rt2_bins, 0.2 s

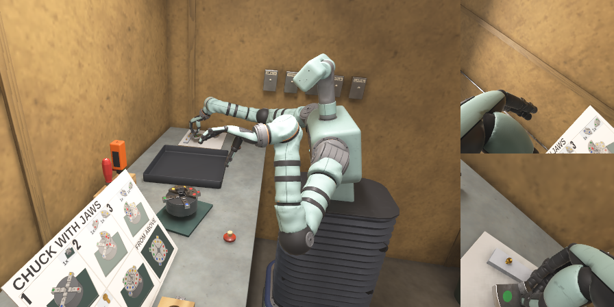R 714 -408 57, 0 0 -100, 97 -25 0, 4, tips 13 31 105, 18 48 105, 3 48 106. L 439 440 342, 63 32 -71, -69 -17 -70, 81, tips 13 10 103, 18 -89 104, 3 -90 105. Base. Camera 304 1173 678, 12 -90 -41, -99 -15 6

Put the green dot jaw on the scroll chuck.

0 128 127 153 128 128 128 255 128 129 127 128 128 128 128 127 127 128 128 128 128 128 128 0 128 128 128 128 128 128 128 128 128 128 128 128
